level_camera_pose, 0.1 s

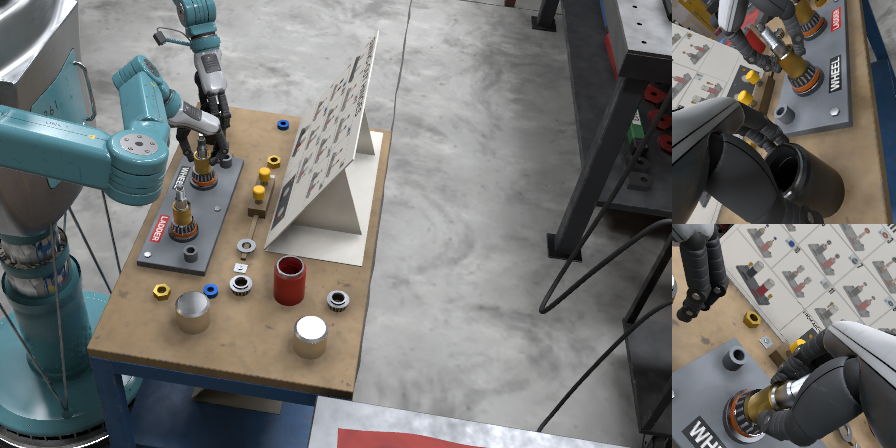R -188 1040 1213, 2 100 1, 100 -2 7, 26, tips 15 25 124, 21 65 126, 4 66 125. L -189 1059 1377, 0 100 0, -47 0 88, 72, tips 15 -3 125, 21 -90 126, 4 -90 125. Base. Camera 1123, 6 71 71, 100 -8 0
R453760553502600501600498507026t500500500i500500500m500500500 L453765594500600500453500588072t500500500i500500500m500500500 B500500500

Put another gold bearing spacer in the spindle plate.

R453760553502600501600498507011t500510498i500494498m501496499 L453765594500600500453500588066t500495500i500504500m500505500
